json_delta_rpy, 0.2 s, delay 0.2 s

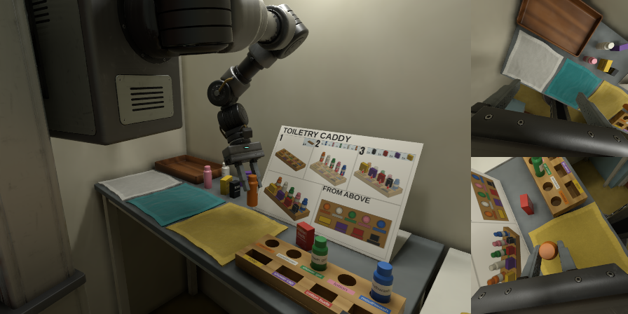R 389 -201 928, -25 -43 -87, -86 50 -1, 31. L 513 273 1113, 0 0 -100, 0 -100 0, 110. Camera -291 -528 1219, 84 47 -27, 49 -87 -1

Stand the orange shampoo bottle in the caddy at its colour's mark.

{"right": {"position": {"x": -11.0, "y": -12.9, "z": 1.3}, "rotation": {"roll": 0.2, "pitch": 0.1, "yaw": -8.1}, "grip": 0.26}}
